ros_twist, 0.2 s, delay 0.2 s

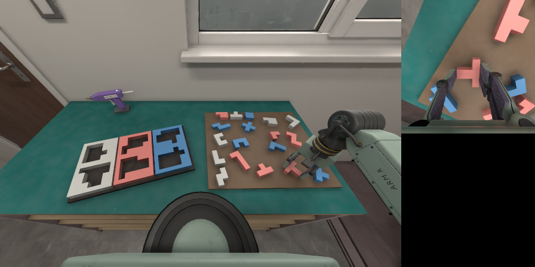R 457 -364 40, 0 1 -100, 80 60 1, 48. Base. Head 0 50. Camera 233 0 516, 64 0 -77, 0 -100 0

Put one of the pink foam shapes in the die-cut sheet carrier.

twist: {linear: {x: 0.000, y: -0.004, z: 0.001}, angular: {x: 0.02, y: 0.00, z: 0.00}}
gripper: {position: 0.052}
cmd_vel: {linear: {x: 0.000, y: 0.000}, angular: {z: 0.00}}
head: {pan: 0.00, tilt: 0.00}
